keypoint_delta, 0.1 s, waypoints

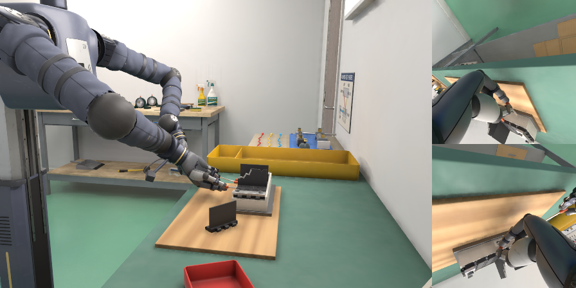R 20 318 990, 89 22 -40, 14 71 69, 0, tips 15 37 125, 16 55 126, 6 44 67, -10 41 59, -21 40 54. L -29 325 1150, 91 35 -21, 40 -70 59, 0, tips 15 -37 125, 16 -56 126, 6 -44 66, -10 -42 59, -21 -40 55. Base. Camera 373, 0 19 98, 100 -1 0

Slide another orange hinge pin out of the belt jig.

R462502509500500498500500498t501507498i501494498m500500500r500500500l500499500 L500499499501500500501500500t501492498i501506498m500500500r500500500l500500500 B499500500
